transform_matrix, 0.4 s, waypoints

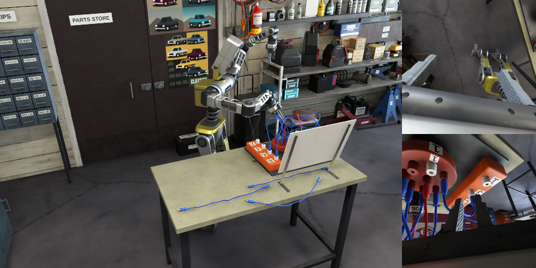R 507 26 188, 59 1 -81, 0 100 1, 21. L 325 360 521, 0 0 -100, 0 -100 0, 110. Base. Camera 899 -2092 1151, -39 80 -45, 91 42 -4
right matrix: -0.807 -0.003 0.591 0.507 0.003 1.000 0.010 0.026 -0.591 0.010 -0.806 0.188; gripper: 0.021
left matrix: 1.000 0.001 0.000 0.325 0.001 -1.000 -0.001 0.360 0.000 0.001 -1.000 0.521; gripper: 0.110
base: 0.000 0.000 0.000

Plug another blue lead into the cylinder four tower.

right matrix: -0.835 -0.109 0.539 0.441 -0.097 0.994 0.052 -0.040 -0.542 -0.009 -0.840 0.196
left matrix: 1.000 0.001 0.001 0.325 0.001 -1.000 0.000 0.360 0.001 0.000 -1.000 0.521
